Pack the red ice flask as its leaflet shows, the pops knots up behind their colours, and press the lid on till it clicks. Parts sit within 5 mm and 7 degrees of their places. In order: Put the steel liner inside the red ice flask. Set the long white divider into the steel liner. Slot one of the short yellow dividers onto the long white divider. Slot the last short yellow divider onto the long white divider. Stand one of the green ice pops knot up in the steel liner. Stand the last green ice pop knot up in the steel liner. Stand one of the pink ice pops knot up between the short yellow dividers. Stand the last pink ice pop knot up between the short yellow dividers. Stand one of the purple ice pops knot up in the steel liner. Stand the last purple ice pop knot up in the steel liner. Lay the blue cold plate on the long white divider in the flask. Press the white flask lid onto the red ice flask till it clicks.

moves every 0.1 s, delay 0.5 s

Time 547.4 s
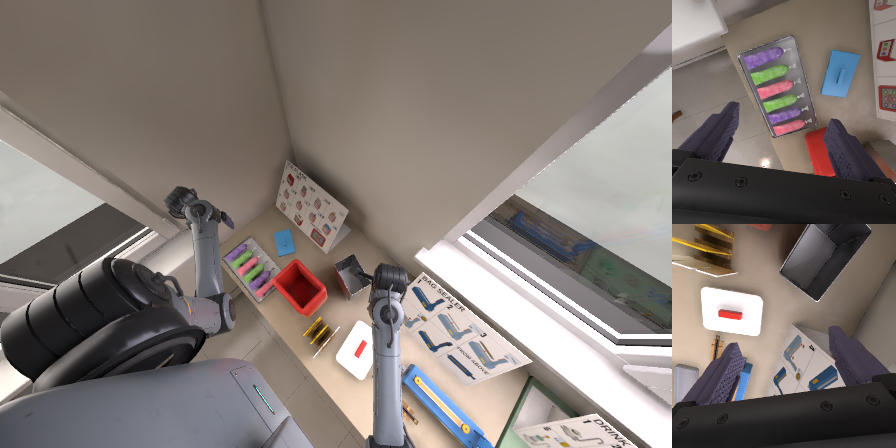C563 R534693285498600501526499597094e528649195 L389694344503600505596496529094e424651264 E544563

hold
E490501
E465504
E432509
E401513
E382516
E379516
E395514
E426509
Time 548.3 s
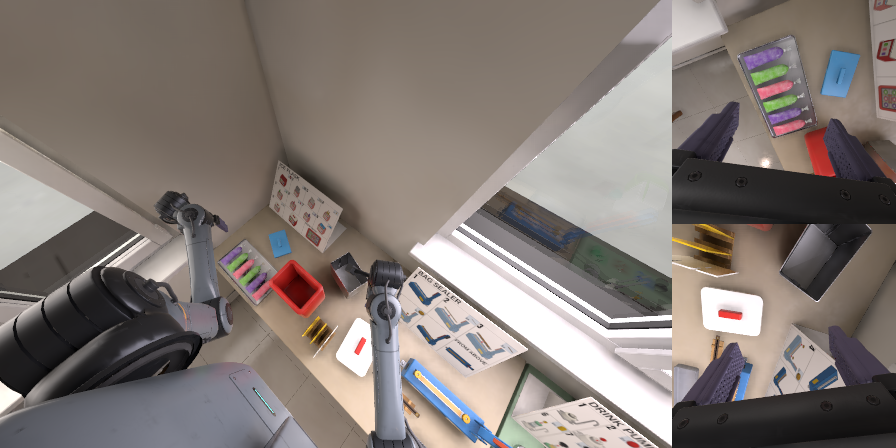C563 R531693287498600501521499598094e530649197 L384694339502600505594496533094e423651260 E537564

hold
hold
hold
hold
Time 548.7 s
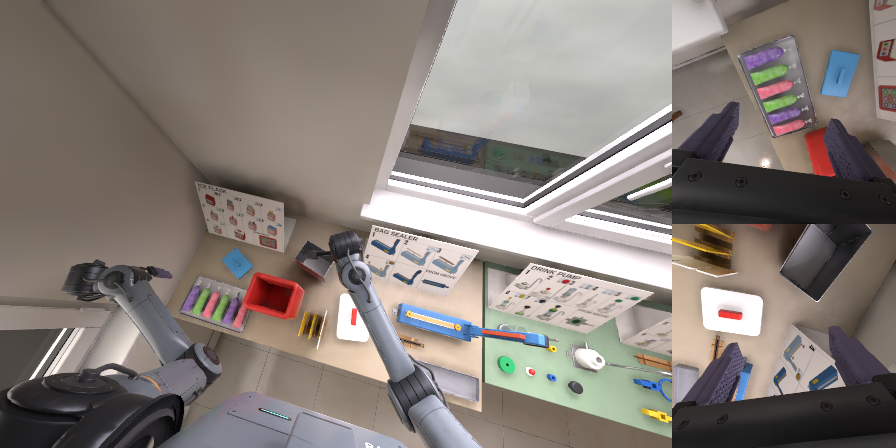C567 R504692293498600500478499598094e541648210 L349693277500600506571496570094e417650223 E508568

hold
hold
hold
B501501504
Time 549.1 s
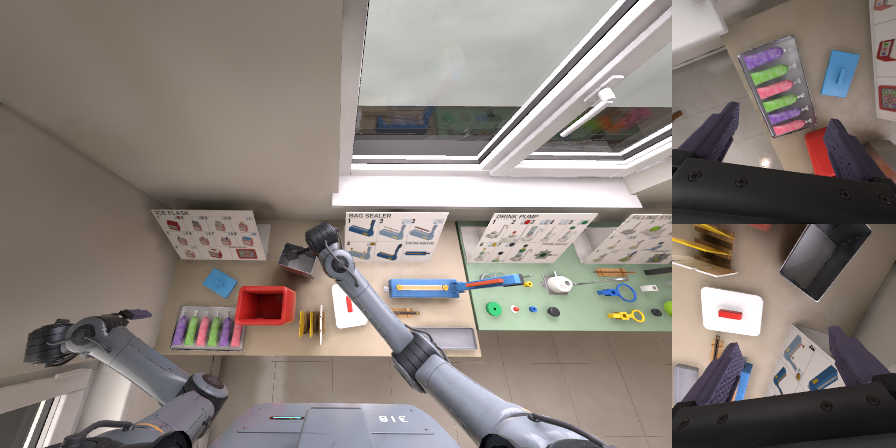C569 R492692293498600500453499588094e550649223 L347694236498600506550496587094e427651202 E500569

B502505516
B504510533
B506515548
B507518559
B508519564
B508519564
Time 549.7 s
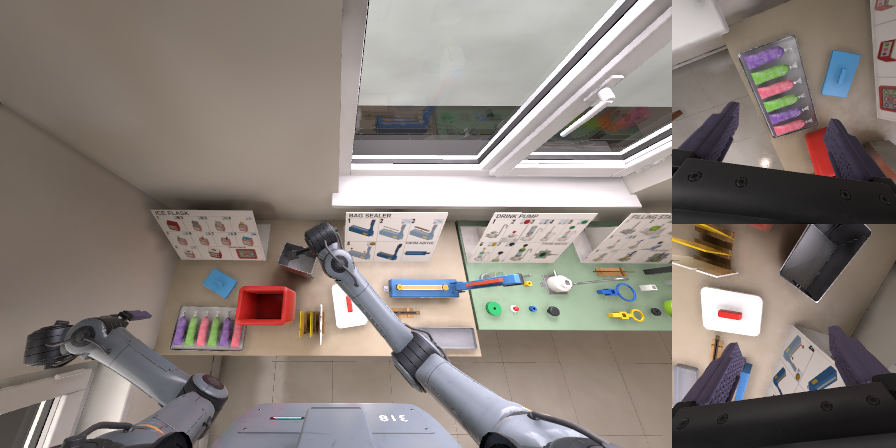C569 R490692293498600500451499587094e549649224 L346694233498600506548496588094e427651200 E500569

B507518558
B505515548
B504510534
B502504517
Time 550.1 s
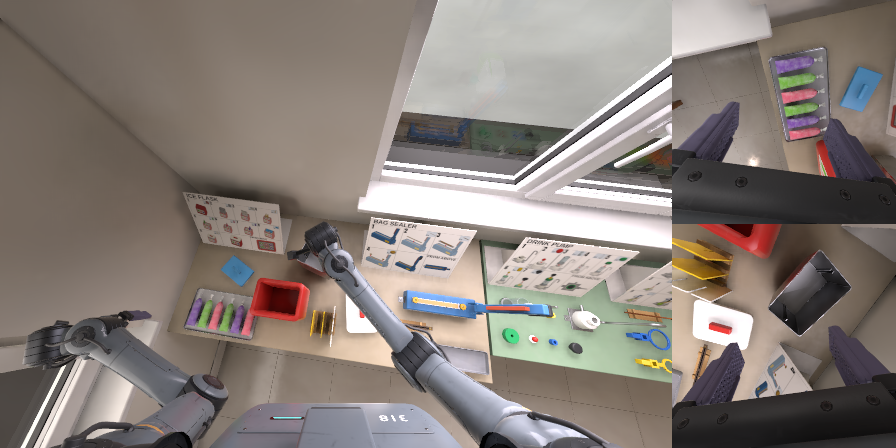C569 R483692295498600499446499584094e545648229 L341693227498600505543496590094e425650199 E500569

hold
hold
hold
hold
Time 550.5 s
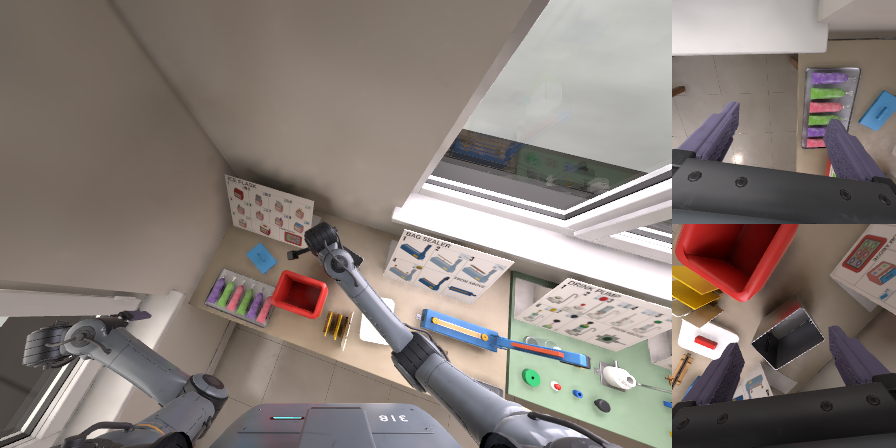C568 R484692293498600499450499586094e544648225 L341693231498600506547496588094e423650200 E500569

hold
R502502501501490500460 L502502502501511501460
R503504502502478501460 L504504505501523502460
R505506502504466501460 L507506507502535502460
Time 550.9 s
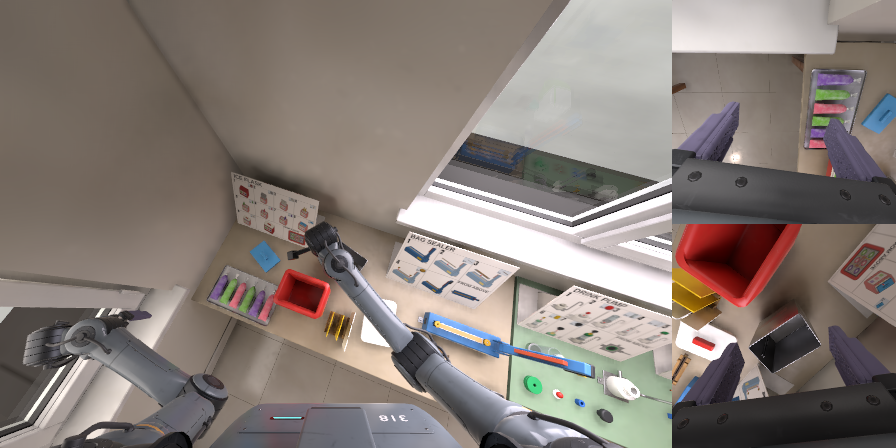C568 R484693293498600500453499588094e542649223 L339694236499600506550496587094e419651202 E500569

R506508502505457502500 L508506508502545503500
R507509503505453502500 L509507509503549504460
R507509503505452501466 L509508510503550504460
R506508503506452500500 L509508510503550504463
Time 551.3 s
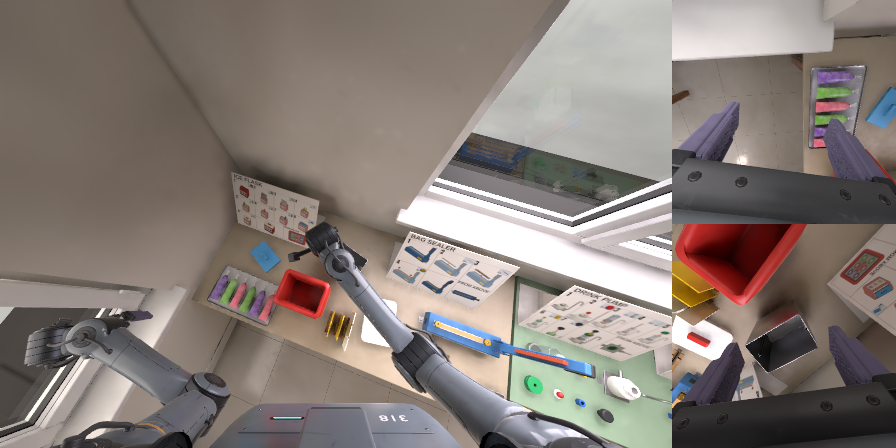C568 R485693293497600501439498579094e542649222 L339695237498600507564496577094e421651204 E500569

R506509503506452500500 L509508510503550505500
R507509503507452499500 L509508510504550506500
R507509503508452499500 L509508510504550507500
R507508504508452499500 L509507509504550507500
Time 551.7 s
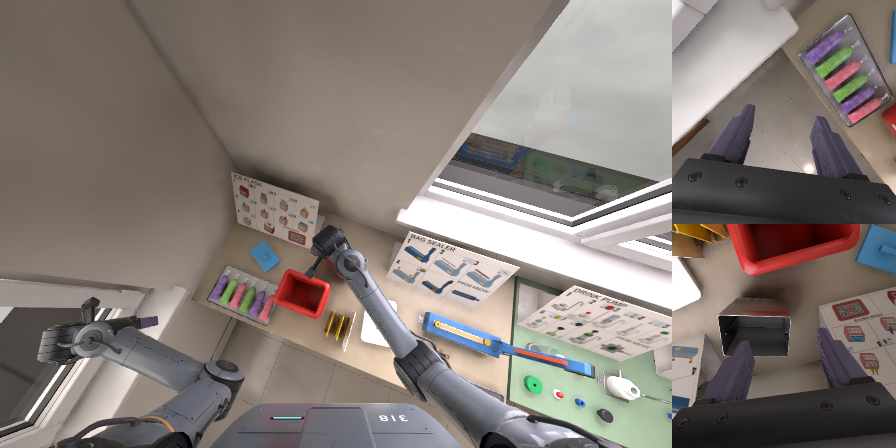C568 R488697294493600505403492521056e543650218 L343698241500599512599498515054e429652211 E500569

R506508503508452499500 L510507509504550507500
R505508503509452498500e515499514 L509508510504549508500
R507509503510452497500e523498519 L509508510505549509500
R507509504511453497500 L509507510506550509500
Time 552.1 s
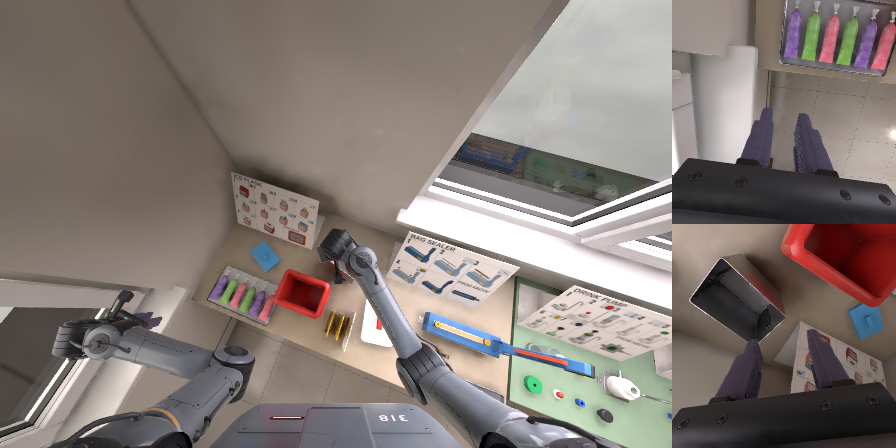C568 R490701296489599509414495449051e545650217 L347701245502599516581508442026e435651218 E500569

R506509503511453497500 L509507509505549510500
R507508503511453496500 L509508509505549511500
R507508503512453495500 L509508509506549511500
R506509503512454495500 L509507509506549511500
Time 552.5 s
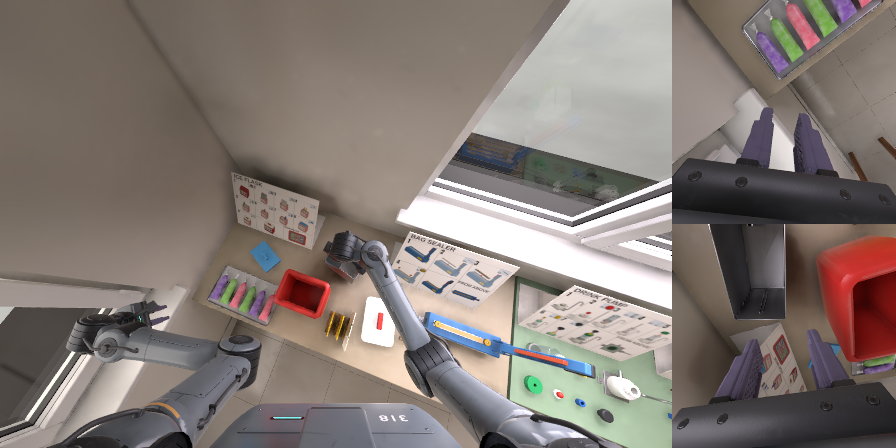C569 R493705297484598513471508405051e552650222 L351705249504598521518520404026e438650224 E500569

R506509503513454495500e531485522 L509507510506548512500
R507508503514453495500e529484519 L509508509507548513500e493499506
R507508503514453494500e526483519 L509508509507548513500e490499505
R506508504515454493500 L508507509507548514500
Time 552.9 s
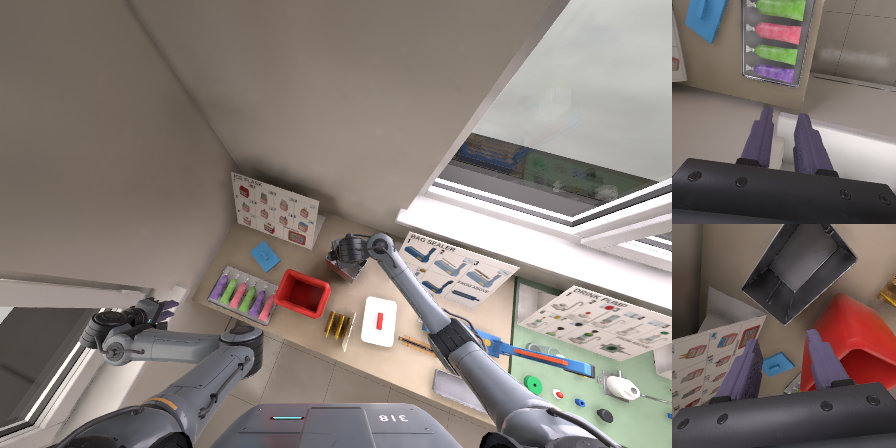C568 R496709298480596517541524412051e568646234 L355708253506597525444524421026e440648229 E500569

R506509503515454493500 L508507510507548514500
R507508503516455493500 L509508509507548515500
R507508503516455493500 L509508509508548515500e498502494
R507508502516456492500 L509507509508547515500e501501495
